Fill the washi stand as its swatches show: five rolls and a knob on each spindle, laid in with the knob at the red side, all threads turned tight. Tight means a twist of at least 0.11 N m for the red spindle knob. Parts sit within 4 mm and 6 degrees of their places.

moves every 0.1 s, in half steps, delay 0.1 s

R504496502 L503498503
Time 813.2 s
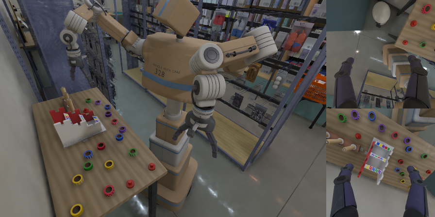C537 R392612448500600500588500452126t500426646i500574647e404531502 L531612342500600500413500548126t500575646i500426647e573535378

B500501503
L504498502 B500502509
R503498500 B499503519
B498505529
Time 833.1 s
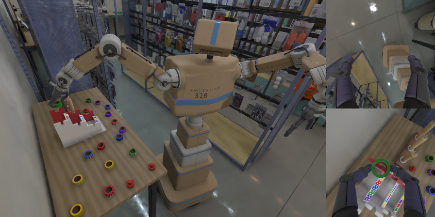C537 R355641438446582519534501594038t500473646i500527646e443557432 L669635391500600500406500466126t500575646i500426647e672561445

R481518610501516502500
R486520604500514500500
R490522597500512500500
R495524572501510502500
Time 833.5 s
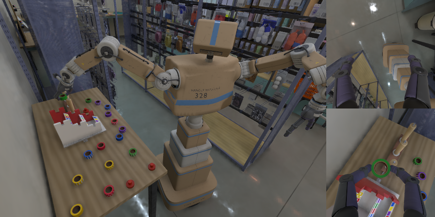C537 R350645461448582525544500590038t500473646i500527646e439562441 L669635391500600500406500466126t500575646i500426647e672561445

R498522544501506502500
R500512521
R501504510
hold
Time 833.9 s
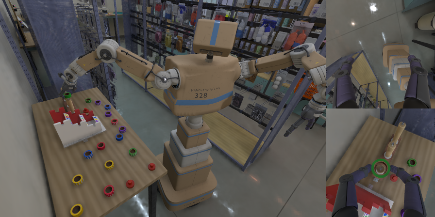C537 R350650472449582527548500588038t500473646i500527646e436567446 L669635391500600500406500466126t500575646i500426647e672561444

hold
hold
hold
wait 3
R500512503
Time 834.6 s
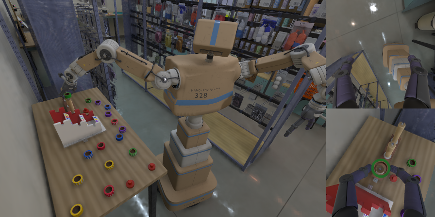C537 R350650472449582527548500588038t500473646i500527646e436567446 L669635391500600500406500466126t500575646i500426647e672561444

R500524503500502500500
R500532503
R500534503
R501552502
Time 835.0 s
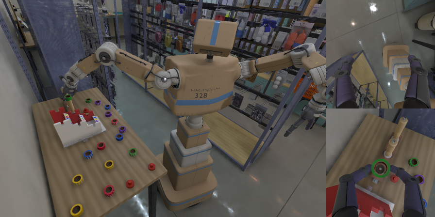C537 R349656473450582528549500587038t500473646i500527646e435570446 L669635390500600500406500466126t500575646i500426647e672561444

R501568502
R501582502e480558514
R501588502e481568527
R501576502e485564526
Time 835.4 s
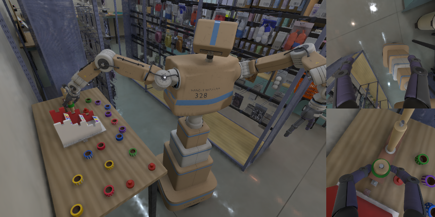C537 R349671472450582528548500587038t500473646i500527646e431579447 L669635390500600500406500466126t500575646i500426647e672561444

R501554502e491550518
R503526503500500500500e495528507
hold
hold
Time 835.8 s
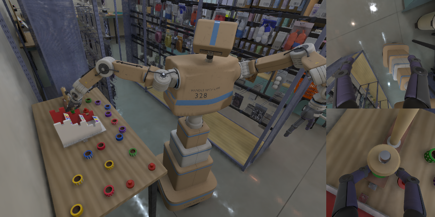C537 R349681472450582528548500587038t500473646i500527646e429589452 L669635391500600500406500466126t500575646i500426647e672561444

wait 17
R501498502t500508498i500488497
Rt500502499i500497499
R501494502t500499500i500501500e501500510
R501490502t500497500i500503500e503496513
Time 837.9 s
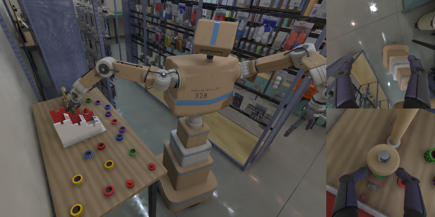C537 R349681473450582528548500587039t500472646i500528646e429589452 L669635391500600500406500466126t500575646i500426647e671561444

R503474503t500495500i500505500e503486513
R503454503t500487500i500512500e509470514
R503424503t500490500i500510500e513450510
R501404502i500506500
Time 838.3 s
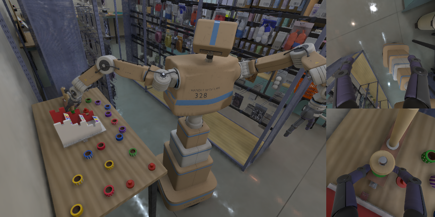C537 R349677472450582528548500587052t500465646i500534646e430586455 L669635391500600500406500466126t500575646i500426647e672561444

R502392496t500499500
R504394483
R510414453500496500500
R515432422500494500500
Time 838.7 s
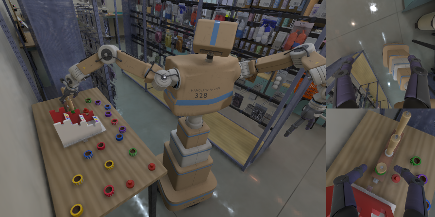C537 R350656471450582528549500587064t500459646i500540646e435572454 L669635391500600500406500466126t500575646i500426647e672561444

R521450407499494498500
R527460402499494498500
R537470401500492500500
R545480404498492501500e518472469
